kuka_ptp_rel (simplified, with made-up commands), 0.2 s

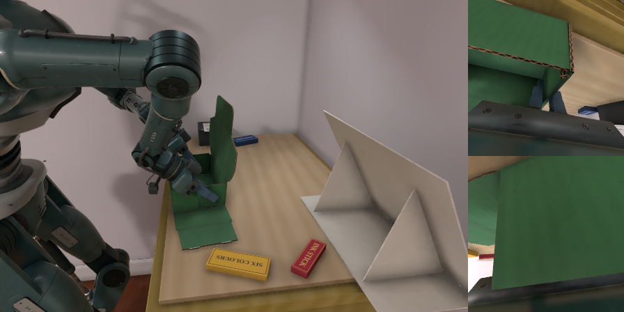R joints 91 9 -139 112 -155 75 -42, 451 -74 828, 73 -4 -68, 6 100 0, 2. L joints 41 41 -74 120 16 -82 76, 434 133 839, 57 0 -82, 0 100 0, 13. Torso joints 421. Base. Camera 321 -760 1237, 24 89 -39, 96 -27 0

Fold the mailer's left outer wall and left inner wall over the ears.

R: GRIP(0.0)
L: GRIP(12.5)
